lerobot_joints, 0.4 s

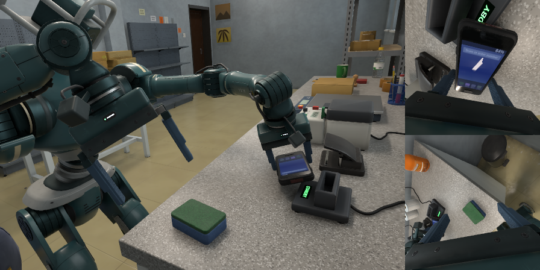R joints 101 53 -76 110 -89 87 103, 487 -192 160, 39 19 -90, -62 -67 -41, 110. L joints 94 12 -89 56 -109 102 -27, 614 162 49, 13 37 -92, -91 -33 -26, 74. Torso joints 338. Camera 746 -454 345, -50 80 -33, 86 51 -7
{"right_j1.pos": 101.2, "right_j2.pos": 53.3, "right_j3.pos": -76.4, "right_j4.pos": 109.8, "right_j5.pos": -89.3, "right_j6.pos": 86.9, "right_j7.pos": 102.6, "right_grip.pos": 100, "left_j1.pos": 93.7, "left_j2.pos": 12.4, "left_j3.pos": -89.4, "left_j4.pos": 55.8, "left_j5.pos": -109.2, "left_j6.pos": 102.4, "left_j7.pos": -26.8, "left_grip.pos": 67, "t1.pos": 338.2}

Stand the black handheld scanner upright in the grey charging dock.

{"right_j1.pos": 101.2, "right_j2.pos": 53.4, "right_j3.pos": -76.4, "right_j4.pos": 109.9, "right_j5.pos": -89.3, "right_j6.pos": 86.9, "right_j7.pos": 102.6, "right_grip.pos": 100, "left_j1.pos": 96.3, "left_j2.pos": 16.7, "left_j3.pos": -87.2, "left_j4.pos": 65.2, "left_j5.pos": -112.6, "left_j6.pos": 99.6, "left_j7.pos": -11.9, "left_grip.pos": 58, "t1.pos": 338.3}
